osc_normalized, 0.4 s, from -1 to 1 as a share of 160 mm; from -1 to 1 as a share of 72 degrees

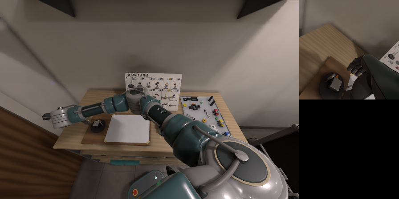R 577 134 145, 2 0 -100, 87 -50 2, 52, tips 15 13 124, 21 80 126, 4 81 126, -12 81 122, -28 83 109. Base. Head -29 50. Camera 122 -38 703, 56 -31 -77, -49 -87 0

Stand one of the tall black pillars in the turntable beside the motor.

[0.006, 0.000, 0.032, 0.000, 0.000, 0.000, -0.09, 0.000, 0.000, 0.000, 0.006, 0.007, 0.000, 0.000, 0.000, 0.000, 0.000, 0.000, 0.000, 0.000, 0.000, 0.000, 0.000, 0.000, 0.000, 0.000, 0.000]
